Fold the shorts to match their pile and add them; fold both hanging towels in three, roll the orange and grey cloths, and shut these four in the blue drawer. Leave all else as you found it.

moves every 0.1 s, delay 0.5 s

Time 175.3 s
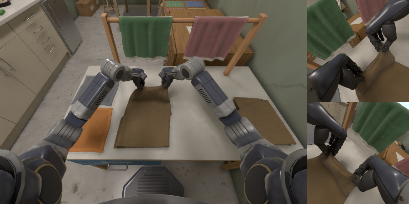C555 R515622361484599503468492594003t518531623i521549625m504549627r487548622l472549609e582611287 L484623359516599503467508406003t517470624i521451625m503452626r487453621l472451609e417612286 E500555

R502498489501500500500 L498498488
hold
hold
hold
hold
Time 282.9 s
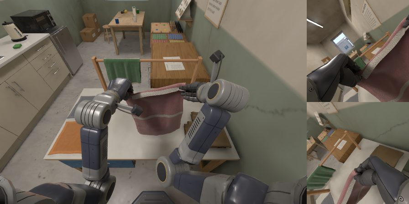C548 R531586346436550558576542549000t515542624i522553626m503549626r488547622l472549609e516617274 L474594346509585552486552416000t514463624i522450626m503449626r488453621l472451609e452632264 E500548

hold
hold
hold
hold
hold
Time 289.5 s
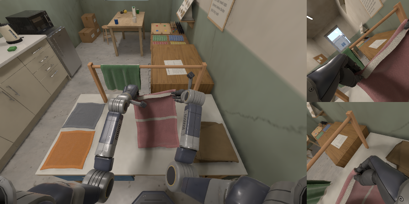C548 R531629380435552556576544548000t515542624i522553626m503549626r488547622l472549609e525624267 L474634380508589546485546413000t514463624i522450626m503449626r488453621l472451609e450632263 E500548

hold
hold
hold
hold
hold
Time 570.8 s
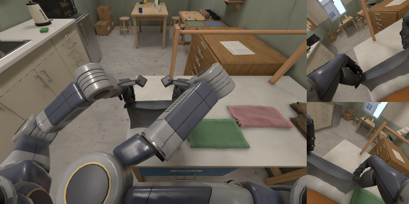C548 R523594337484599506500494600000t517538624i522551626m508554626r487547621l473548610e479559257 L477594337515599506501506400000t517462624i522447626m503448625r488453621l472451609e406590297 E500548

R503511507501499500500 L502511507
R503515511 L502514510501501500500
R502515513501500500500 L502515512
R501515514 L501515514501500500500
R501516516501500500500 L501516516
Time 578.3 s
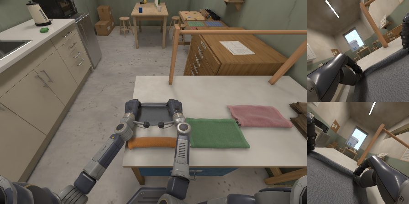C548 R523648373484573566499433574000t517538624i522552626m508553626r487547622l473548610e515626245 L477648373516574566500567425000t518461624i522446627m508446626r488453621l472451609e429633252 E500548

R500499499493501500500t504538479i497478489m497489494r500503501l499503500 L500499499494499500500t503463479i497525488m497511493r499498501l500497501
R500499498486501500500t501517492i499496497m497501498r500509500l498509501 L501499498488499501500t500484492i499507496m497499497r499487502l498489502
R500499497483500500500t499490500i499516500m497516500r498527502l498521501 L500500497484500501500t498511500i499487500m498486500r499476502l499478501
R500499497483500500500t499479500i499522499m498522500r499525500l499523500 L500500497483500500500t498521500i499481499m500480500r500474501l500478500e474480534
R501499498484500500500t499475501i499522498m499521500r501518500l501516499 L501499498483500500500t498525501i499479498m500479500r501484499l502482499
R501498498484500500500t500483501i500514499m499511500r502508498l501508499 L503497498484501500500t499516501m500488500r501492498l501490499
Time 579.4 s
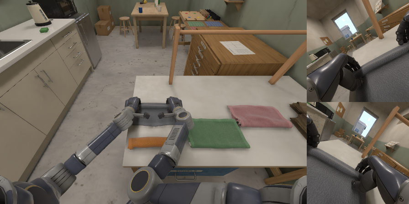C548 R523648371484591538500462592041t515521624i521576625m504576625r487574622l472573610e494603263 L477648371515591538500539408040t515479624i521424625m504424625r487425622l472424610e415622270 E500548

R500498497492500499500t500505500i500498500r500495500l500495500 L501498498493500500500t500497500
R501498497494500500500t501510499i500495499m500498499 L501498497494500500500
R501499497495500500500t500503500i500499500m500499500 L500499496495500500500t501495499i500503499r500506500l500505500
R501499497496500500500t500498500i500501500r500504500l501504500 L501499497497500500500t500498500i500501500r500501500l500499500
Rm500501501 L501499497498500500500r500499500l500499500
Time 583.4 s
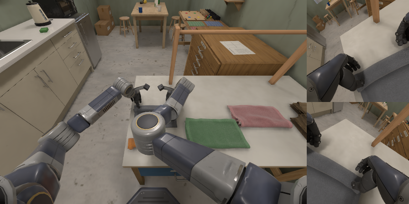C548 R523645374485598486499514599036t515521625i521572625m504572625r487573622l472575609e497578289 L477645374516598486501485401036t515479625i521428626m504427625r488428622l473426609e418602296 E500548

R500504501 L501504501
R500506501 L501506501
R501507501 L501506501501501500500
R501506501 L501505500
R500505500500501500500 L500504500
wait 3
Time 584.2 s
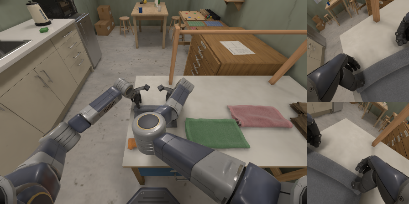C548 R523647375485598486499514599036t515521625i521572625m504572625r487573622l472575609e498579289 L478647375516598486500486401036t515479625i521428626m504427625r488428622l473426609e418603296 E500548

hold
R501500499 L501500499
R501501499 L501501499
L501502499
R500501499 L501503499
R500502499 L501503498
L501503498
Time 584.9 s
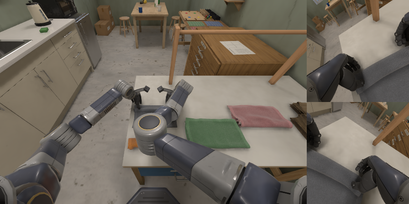C548 R523649375485598486500514599036t515521625i521572625m504572625r487573622l472575609e498580289 L477649375516598486500486401036t515479625i521428626m504427625r488428622l473426609e419603296 E500548

R501502499 L501503498t500499500
R500502499 L501503498
Lm500500501
Rt500501500
Lm499500501
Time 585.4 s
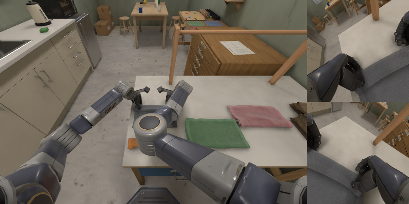C548 R523650375485598486500514599036t515521625i521572625m504572625r487573622l472575609e499581289 L478650375516598486500486401036t515479625i521428626m504428625r488428622l473426609e419604296 E500548

Rm500501501
hold
Rt500505500i500496500m500497501r500496500l500496500 Lt500495500i500506500m500503501r500504500l500504500
R500502499497500501500t500506500i500495500m500496501r500495500l500495500 L501504499497500500500t500494500i500507500m500504501r500505500l500505500
R500502499495500501500i500495500m500495500r500495500l500495500 L501504499494500500500i500507500m500505501r500505500l500505500
R501502500494500500500t500506500i500495500m500495500r500495500l500495500 L501503499493499500500t500494499i500507499m500505500r500505500l500505500
R501502500493500500500t500506500i500495500m500495500r500495500l500495500 L500503499493499500500t500494500i500507500m500504501r500505500l500505500
R501502499493500500500t500506500i500495500r500495500l500495500 L500503499493500500500i500506500m500504501r500505500l500505500
R500503499493500500500t500506500i500495500m500496501r500495500l500495500 L500503499493500500500t500495500i500505500m500504501r500505500l500505500
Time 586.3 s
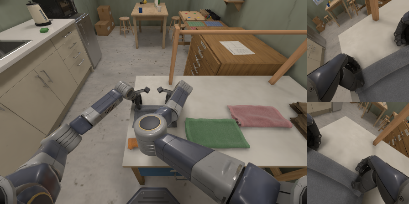C548 R523650376485598486500514599033t515522625i521571625m504571625r487571622l472573609e499581291 L478650376516598487500487401033t515478625i521430626m504429625r488429622l473427609e419604296 E500548

R500503499493500500500t500507499i500495500m500496501r500495500l500495500 L501503499493500500500t500494500i500507500m500504501r500505500l500505500
R500502499493500500500t500508499i500494500m500496501r500495500l500495500 L501503499493500500500t500493499i500507499m500504500r500505500l500505500
R501503499494500501500t500508499i500494500m500496501r500495500l500495500 L501503499493500500500t500493500i500507500m500504501r500504500l500505500
R501503499494500501500i500494499m500496500r500495500l500495500 L501503498493500500500t500492499i500507499m500504501r500504500l500505500
R501503498493500500500t500502499i500494499m500496500r500495500l500495500 L501503498493500500500i500506499m500503501r500504500l500505500
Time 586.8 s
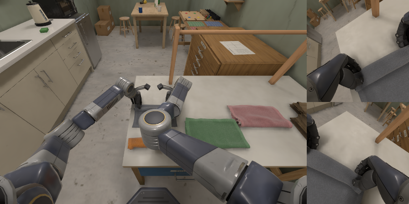C548 R523650376485596475500525597019t515529625i521563626m504562625r487563621l472565609e503580295 L478650376516596476500475403018t515472625i521440626m504438625r488437622l473435609e423600300 E500548

R501503498493500500500i500494499m500495500r500495500l500495500 L500503498493500500500t500491499i500506498m500504501r500504500l500505500
R500503498493500500500r500495500l500494500 L500503498493500500500t500496499m500504500r500505500l500505500
R500503498494500500500i500495499m500496500r500495500l501494500 L500503498494500500500i500503499m500504500r500505500l500505500
R501503498496500500500i500495499m500496500r500495500 L501503498496500500500i500502499m500505500r500505500l500504500
Rm500496500 Lt502477493i499509497m500503499r500504500
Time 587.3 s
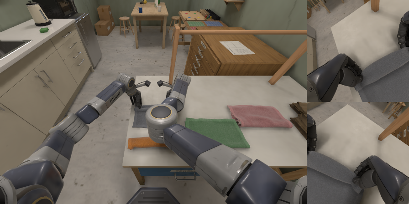C548 R523650376484592463500538593007t515533625i521555626m504555625r487555622l472557609e508579299 L478651376515592463500462407004t515467625i521449626m504447625r488445621l472444609e427597304 E500548

R500502497m500498500 Lt505461483i498517492m501506496
R500502497t502522494i499492497m500497498l500499500 L500503497t507450472i497524487m501509493
Rt504538484i498484492m501493495 Li497525487
R501502498t506548475i498478488m501489494
Rm501488494
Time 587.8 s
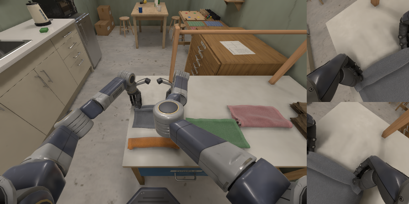C548 R523651376484588455500545589005t515530625i521550625m504549625r487548622l473550609e512579302 L478651376515588456500455411002t515468626i521450625m504452625r488452622l472450609e431594306 E500548

Rt506545475
Rt506545474i498477487m500487493 Lt507453473i497526486m501512494
Ri498476487 L500503498
R500500499502500500500m500486493 L500500498502499500500
R501496500505500500500t506546474 L499496499505499500500t507452472i497527485
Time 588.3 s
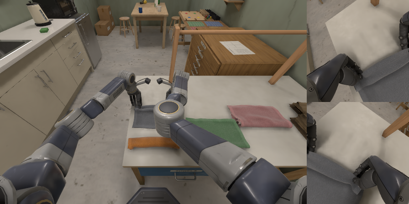C548 R523651376484588455500545589001t515533625i521549625m505550625r487547622l473549609e512579302 L478651376515588456500455411000t515464625i521449626m505450625r488453622l472451609e430594307 E500548

R501492500507500501500 L499492499507500500500m503511494
R501490499508500501500 L499489499508500500500
R500489499509499500500t505540480i498479490m500487493 L499489499508500500500t505458479i497525488m502510495
R501490500509499500500t503533486i498483493m499489495 L499490500509500500500t503466485i497521491m499509496
R501492501510500500500t502525491i499487495m500491496 L499492500510500500500t502474490i498517493m499506497
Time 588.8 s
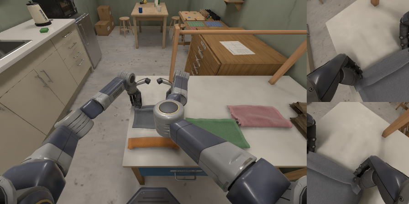C548 R523650376485589457500543590001t515534625i521549625m505551626r487547622l473549609e510579301 L478651375516589458501457410000t515464625i521449626m502451625r488453622l472451609e428595305 E500548

R501493501511500500500 L500493500511500500500m502506497
R501493500512500500500t502526491m503491496e488500488 L500493500512499500500t502472489
R501493500513500500500e488501487 L500493501513500500500
R501494501514500500500e489503487 L500494501513500500500
R501496501514500500500 L501495501514500500500
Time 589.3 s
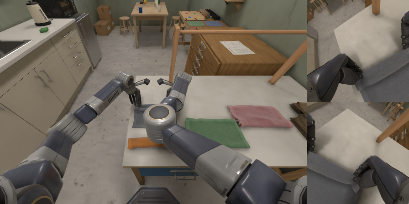C548 R523646377484595472499528596000t515535625i521549625m502550626r487547622l473549609e503578295 L477646376516595472500472404000t516463626i522448626m503451625r488453622l472451609e422599301 E500548

R501497500514500500500 L501496500514500500500e492510487
R501498499514500500500 L501497499514500500500e493511486
R501498498514500500500 L500498498515500500500
R501499496514500500500 L501500497515500500500
R500500495515500501500 L501500495514500500500
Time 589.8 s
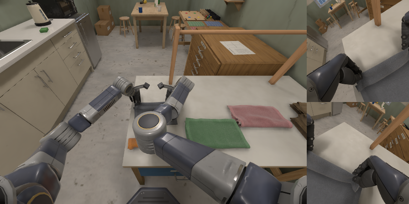C548 R523642379484599498499502600000t516536625i525550626m504550627r487547622l473549609e496579287 L477643378516599498501498400000t514463626i519448626m504451625r488453622l472451609e417604294 E500548

R501501494515500501500 L500501494514500500500
R501501494514500500500 L500501494514500500500
R501500494513500500500 L501500494513500501500e503516478
R501500494513500500500 L501500493513500501500e505515478
R500501493513500501500 L500501493513500500500e507517475
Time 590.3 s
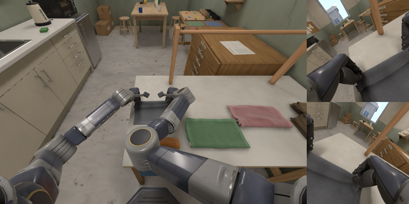C548 R523642379484596524499475597000t516537625i525550626m504550627r487547622l473549609e493589277 L477642379516596524501524403000t515463626i519448626m504451626r488453622l472451609e415613284 E500548

R501502492512500501500 L501502493512500500500e511518474
R501502492511500500500 L501502492511499500500e513517474
R501503493511500500500e517525477 L500503492511499500500
R501503493510500501500e520525477 L500503492510500500500
R500503492509500501500e522524478 L500503493509500500500
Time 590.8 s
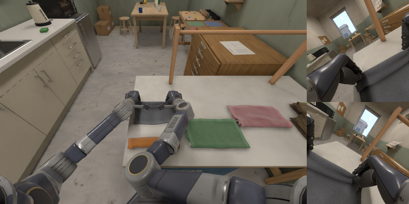C548 R523642377484588545499454589000t516537625i525550626m504550627r487547622l473549609e496605264 L477642377516588545500546411000t515462625i519447626m504450626r488453622l472451609e417623271 E500548

R500503493508500500500 L500503494508500500500
R500502496 L500502495
L500501498
hold
hold
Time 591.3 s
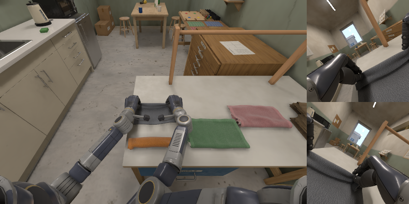C548 R523643374484577562500438578000t516537625i525550626m504550627r487547622l473549609e505618251 L477643374516577562501562422000t515462625i519447626m504450626r488453622l472451609e425631257 E500548

hold
hold
L501498498
hold
L500499499
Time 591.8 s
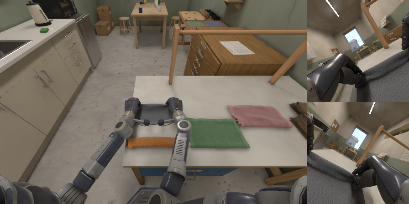C548 R523644373484574566500434575000t516537625i525550626m504551627r487547622l473549609e509621248 L477644373516574566501566425000t515462625i519447626m504450626r488453622l472451609e428632253 E500548

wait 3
R501497497502500500500 L500497497502500501500
R501496495503500500500 L500496496503500501500
R501496493503500500500 L500495494503500501500
R502496493503500500500 L500495493504500500500
R501497493503500500500 L500497492503500500500
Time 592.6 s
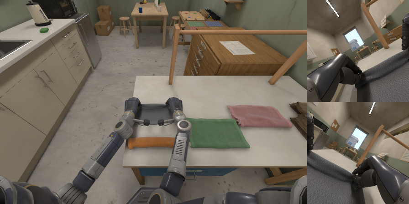C548 R523644373484574566500434575000t516537625i525550626m504551627r487547622l473549609e509621248 L477644373516574566501566425000t515462625i519447626m504450626r488453622l472451609e428632253 E500548

R501499492502500500500 L500500492502500500500
R501500492 L500501492
R502500492 L500501492
R501501493 L500501493
R501502494 L500501494
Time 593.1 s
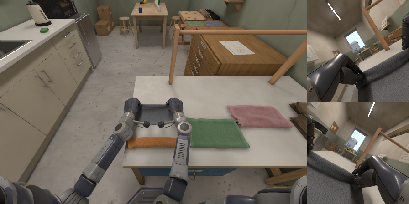C548 R523642371484571569500430571000t516538625i525550626m504551627r487547622l473549609e513625243 L477642371515570569500570429000t515462625i519447626m504450626r488453622l472451609e433634247 E500548

R501501496 L500501496
hold
hold
hold
hold
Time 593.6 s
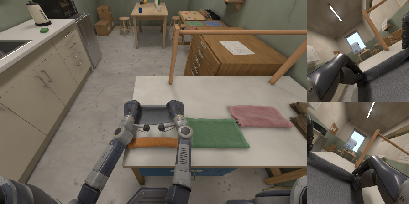C548 R523643367484570570500429571000t516538625i525550626m504551627r487547622l473549609e515626239 L477643367515570570500571430000t515462625i519447626m504450626r488453622l472451609e439635241 E500548

R500500496 L500500496
R500500494 L500500494e507501493
R500501492 L499499493e500500494
R500501492 L499500491e491499496
R500502491 L499502490499500500500e486498497
R500503491 L500504490
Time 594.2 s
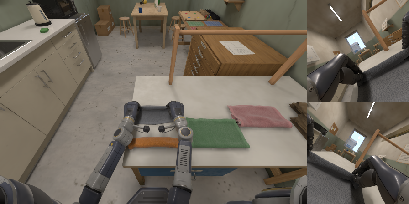C548 R524643366484570570500429571000t516538625i525550626m504551627r487547622l473549609e516626238 L477643366515570570500571430000t515462625i519447626m504450626r488453622l472451609e440635240 E500548

R500504492499500500500 L500504491499500501500
R501505492 L500505491499500500500
R501505492498500500500 L500505492498500500500
R500505493497500500500 L500505493497500500500
R500505494497500500500e488493501 L501505494
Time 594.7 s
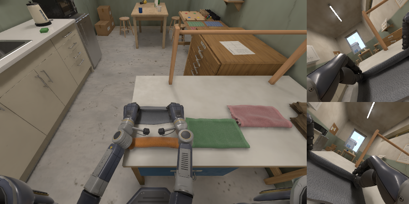C548 R523644363484570570500429571000t516538625i525550626m504551627r487547622l473549609e517627233 L477644363515570570500570429000t515462625i519447626m504450626r488453622l472451609e436635237 E500548

R501504495e488493502 L500504495498500500500
R501502497499500500500e493496502
Re498499501
hold
hold
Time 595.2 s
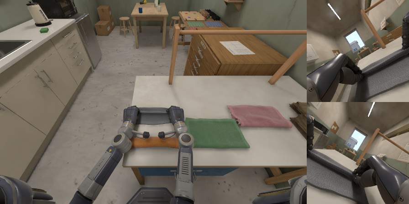C548 R523647359484572567500432573000t516538625i525550626m504551627r487547622l473549609e515625231 L477647359515572567500568427000t515462625i519447626m504450626r488453622l472451609e430634237 E500548

R500499499493500500500t501519493i495489496m501493496r500502500l499503500 L499499500493500500500t502477492i501514495m501504498r500497501l499498500
R499499499487500500500t500504497i497501499m500506498r500509500l497513501 L499499500487500500500t501494497i502500499m500492500r500492500l498492501
R500498501484500500500t499487500i497518501m500522501r499525502l499520501 L501499500484500500500t500512499i501483500m500477501r498473502l499480501
R500498501483499500500t500481500i498523500m500523499r500525500l500523500 L501499501484500500500t499519499i499478499m500476499r499471501l501474500
R501498501483500500500t501478500i498522499m501520498 L502498501484500500500t500522499i499476497r500480500l502481499
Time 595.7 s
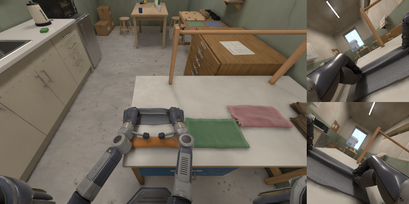C548 R523648358484573566500433574000t516537625i525550626m504551627r487547622l473549609e513624232 L477648358515573566500567426000t515462625i519447626m504450626r488453622l472451609e429633237 E500548

R501498501484500499500t500488500m500509498r501509498l501509499 L502497501484500500500t500513500i500487499r501493498
R501498501485500499500t500493499i499504499m500503499l501505499 L502497500485500500500t500509500i500496500l501496499
R501499500486500500500t500496500e488469530 L501498500486500500500
R501499499487500500500t500499500i500499500m500499500 L501499500487500500500t500502500
R501499499488500500500t500501500 L501498499488500500500t500499500i500501500
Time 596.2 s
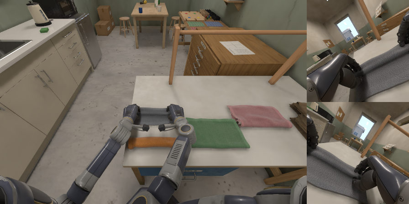C548 R523648358484590540500459591039t515521624i521574626m504575625r487573622l472574610e493606248 L477648358515590541501541409038t515479624i521426625m504426625r487424623l472425610e425632249 E500548

R500499498489500500500 L500498498490500500500t500497500
R500499497491499500500t500502500 L500498497491500500500
R501498496493499499500 L501499496493500500500
R501499496495500499500 L501499496495500500500
R501500495496500500500 L501500495496500500500
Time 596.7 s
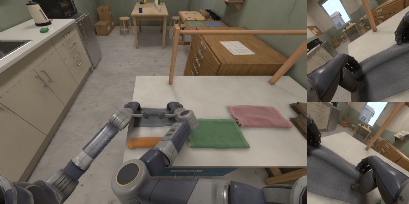C548 R523648358484597519500481598044t515516624i521575625m504576625r487576621l472578609e487591263 L477648357515597519500519402045t515484624i521424625m504424625r487424622l473422609e418626266 E500548

R501500495497500500500 L501499495497500500500
R501499496 L500499496
R500499496 L500499497
hold
R501499498 L501499498
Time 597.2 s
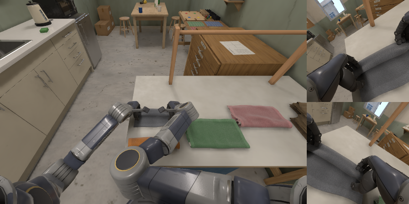C548 R523647355484599506499493600042t515518624i521575625m504576625r487576621l472578609e487586267 L477648355516599506500506400042t515482624i521425625m504424625r487424622l473422609e417623271 E500548

hold
L501499499
hold
hold
R501497498499500501500t500502500i500499500r500494500l500495500 L502496500499500500500t500497500i500502500r500505500l500506500
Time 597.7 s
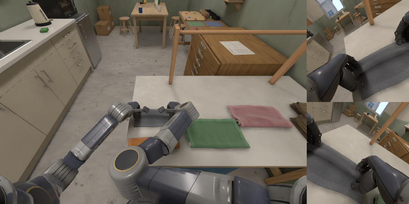C548 R523647354485599505499495600042t515518624i521575625m504576625r487576621l472578609e486586267 L477647354515599505500505400042t515482624i521425625m504424625r487424622l473422609e417623271 E500548

R502494498497501501500t501513498i500493499m500497499 L503493502497500500500t500488498i500506499m500503500
R502492499496501500500t500503500i500498500m500499500 L503492504496500500500t500497500i500502500m500501500
R501492500495500500500t501514497i500492498m500495499r500497500l500497500 L503492505495500500500t501487498i500507499m500504500r500503500l500503500
R501493504494500500500t499495501i500502501m500499501r500502500l500502500e502486515 L501493507494500500500t500504501i500499500m500502500r500498500l500498500
R501494509493500500500 L501493510493500500500i500499500
R500495513493500500500t499492502i500504501 L501495512493500500500
R501497514493500500500 L501497513494500500500
